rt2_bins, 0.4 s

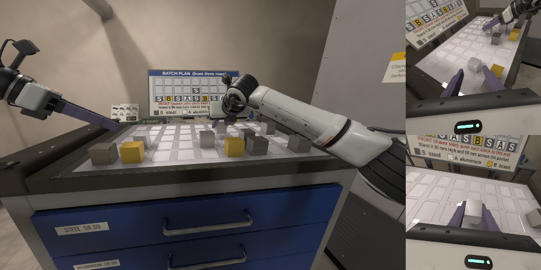R 738 -53 297, 82 13 -56, 15 -99 0, 42. L 554 288 344, 58 -58 -57, -71 -71 0, 60. Base. Head 2 19. Camera 163 3 448, 95 3 -33, 3 -100 0

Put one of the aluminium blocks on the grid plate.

0 126 130 133 128 128 132 191 128 128 128 128 128 128 135 128 128 128 128 128
